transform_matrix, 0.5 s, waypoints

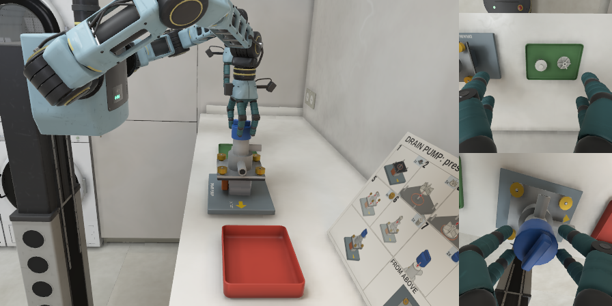R 450 1 210, 0 0 -100, 26 -96 0, 57, tips 18 -36 131, 19 36 131, -19 37 131, -19 -37 131. L 428 270 278, 0 0 -100, -1 100 0, 112, tips 19 66 131, 19 -66 131, -19 -66 131, -19 66 131. Base. Camera 377 -920 463, 4 94 -34, 100 -3 4
right matrix: 0.965 0.264 0.001 0.450 0.264 -0.965 0.005 0.001 0.002 -0.004 -1.000 0.210; gripper: 0.057; thumb: 0.018 -0.036 0.131; index: 0.019 0.036 0.131; middle: -0.019 0.037 0.131; ring: -0.019 -0.037 0.131
left matrix: -1.000 -0.006 -0.001 0.428 -0.006 1.000 -0.002 0.270 0.001 -0.002 -1.000 0.278; gripper: 0.112; thumb: 0.019 0.066 0.131; index: 0.019 -0.066 0.131; middle: -0.019 -0.066 0.131; ring: -0.019 0.066 0.131
base: 0.000 0.000 0.000

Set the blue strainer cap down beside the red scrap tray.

right matrix: 0.955 0.295 0.000 0.450 0.295 -0.955 0.003 0.002 0.001 -0.003 -1.000 0.210; gripper: 0.029; thumb: 0.018 -0.019 0.128; index: 0.019 0.013 0.125; middle: -0.019 0.014 0.125; ring: -0.019 -0.013 0.125
left matrix: -1.000 -0.006 -0.001 0.428 -0.006 1.000 -0.001 0.271 0.001 -0.001 -1.000 0.278
